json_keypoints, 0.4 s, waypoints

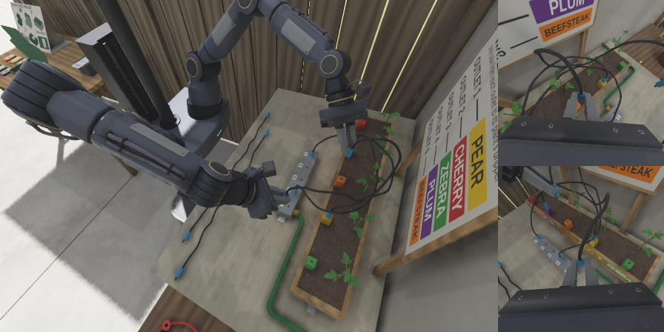R 581 -187 245, 47 50 -73, 71 -70 -3, 13. L 685 16 262, 47 -50 -72, -70 -71 3, 13. Base. Camera 679 -437 769, -35 46 -81, 87 48 -10
{"right": {"points": [524.2, -246.8, 332.0, 568.9, -175.1, 245.3, 592.1, -197.9, 244.4]}, "left": {"points": [628.4, 76.5, 349.4, 673.6, 4.7, 263.0, 696.6, 27.8, 262.0]}, "base": [0.0, 0.0, 0.000]}

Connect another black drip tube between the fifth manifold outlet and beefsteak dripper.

{"right": {"points": [508.2, -181.1, 193.2, 560.9, -114.0, 108.3, 575.1, -128.1, 108.3]}, "left": {"points": [632.2, 76.0, 281.3, 685.7, 9.5, 196.4, 699.8, 23.8, 196.4]}, "base": [0.0, 0.1, 0.000]}
